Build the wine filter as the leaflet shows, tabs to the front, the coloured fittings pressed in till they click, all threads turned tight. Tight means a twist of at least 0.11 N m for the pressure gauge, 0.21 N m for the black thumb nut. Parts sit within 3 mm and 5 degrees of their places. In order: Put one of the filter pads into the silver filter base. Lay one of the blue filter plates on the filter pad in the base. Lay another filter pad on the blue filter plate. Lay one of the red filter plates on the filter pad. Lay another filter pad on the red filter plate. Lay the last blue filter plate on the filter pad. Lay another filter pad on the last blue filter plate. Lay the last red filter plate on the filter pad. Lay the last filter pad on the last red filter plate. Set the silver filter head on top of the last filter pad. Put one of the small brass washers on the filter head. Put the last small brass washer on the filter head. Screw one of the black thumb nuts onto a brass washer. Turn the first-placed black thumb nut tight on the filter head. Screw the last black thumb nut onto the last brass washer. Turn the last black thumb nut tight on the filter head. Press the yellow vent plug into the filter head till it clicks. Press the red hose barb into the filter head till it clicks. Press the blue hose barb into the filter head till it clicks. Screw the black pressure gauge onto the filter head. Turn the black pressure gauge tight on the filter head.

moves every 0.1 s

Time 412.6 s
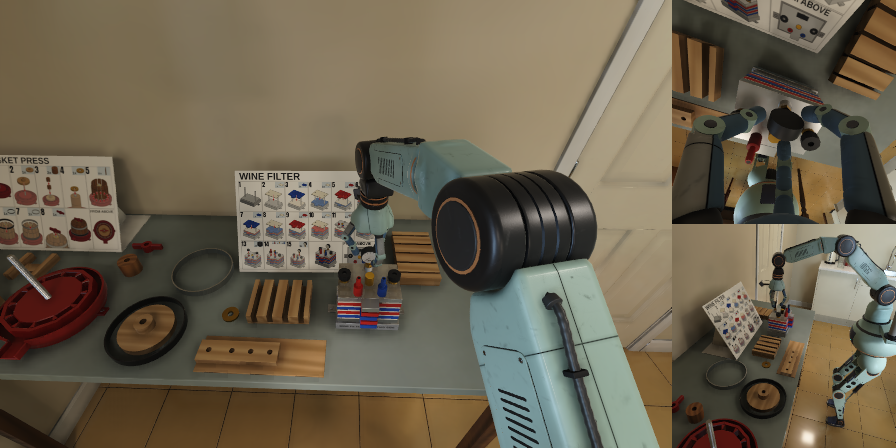C539 R523631388500600500598500479047t500468646i527515647m473516646e541543306 E501540

R500477500
R501478499
R503479494
R506482489
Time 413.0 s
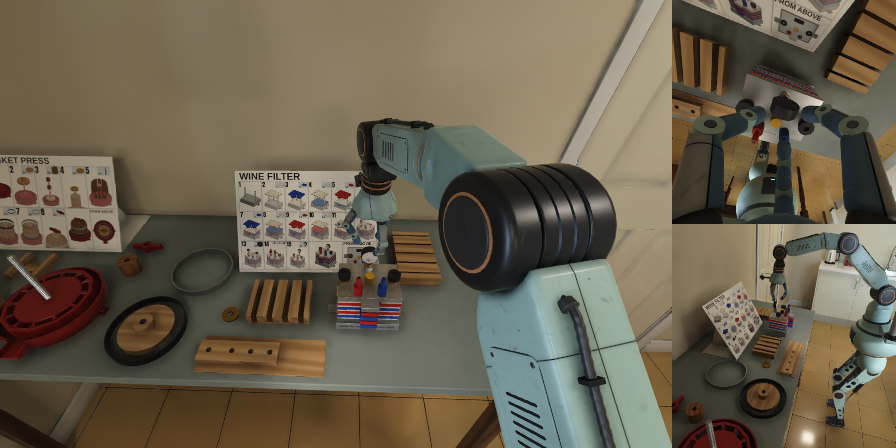C539 R524621387500600500598500479047t500468646i527515647m473516646e542540304 E501540

R510482482
R513479476
R514478474
R513479474
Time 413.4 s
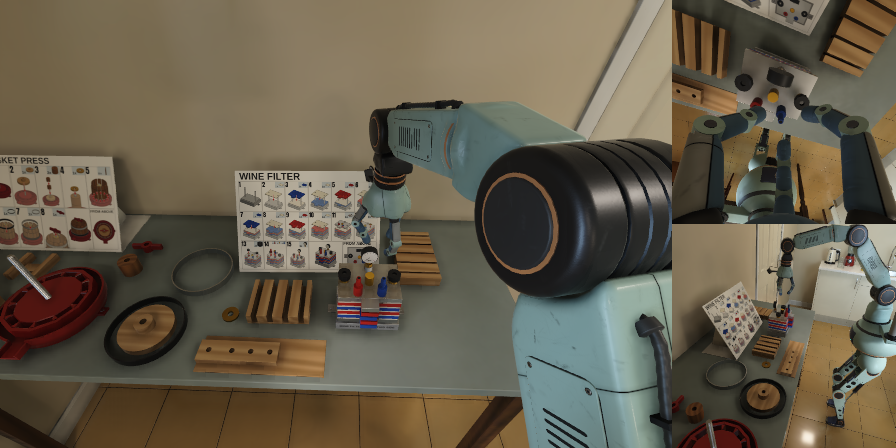C539 R529612378500600501598500479047t500468646i527515647m473516646e545530294 E501540

R511482478
R508487484
R505492491
hold
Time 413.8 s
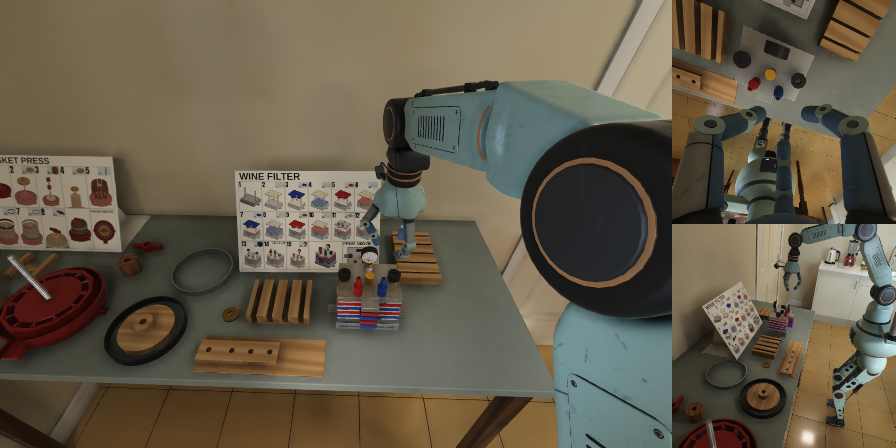C539 R532606371500600501598500479047t500468646i527515647m473516646e548524287 E501540

hold
hold
hold
hold
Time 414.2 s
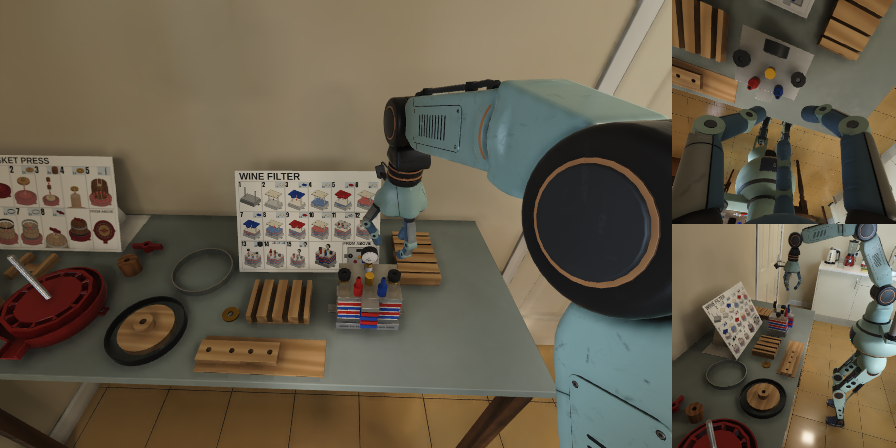C539 R532606371500600500598500479047t500468646i527515647m473516646e548524287 E501540

hold
hold
hold
hold
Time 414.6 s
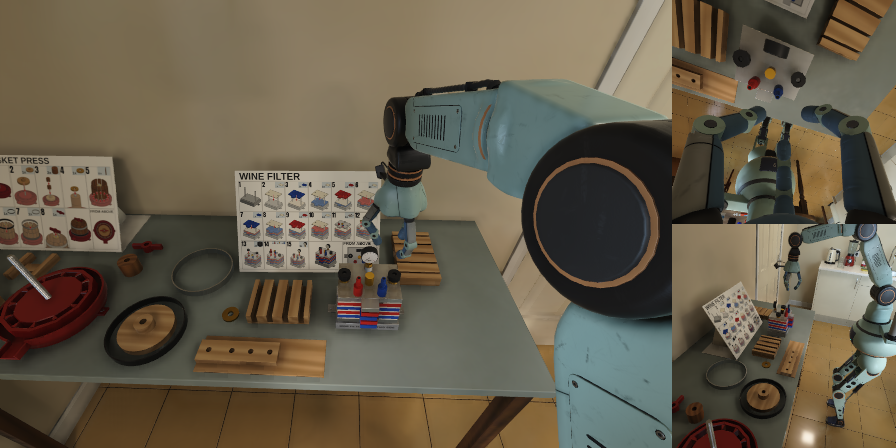C539 R532606371500600500598500479047t500468646i527515647m473516646e548524287 E501540

hold
hold
hold
hold
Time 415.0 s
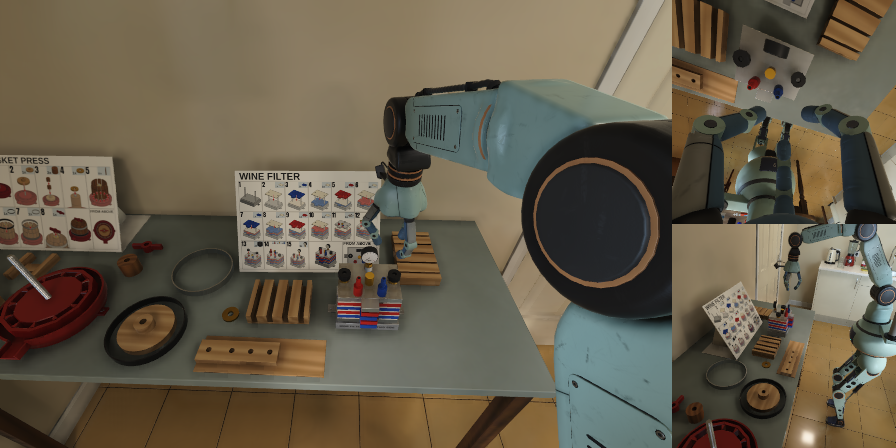C539 R532606371500600500598500479047t500468646i527515647m473516646e548524287 E501540

done
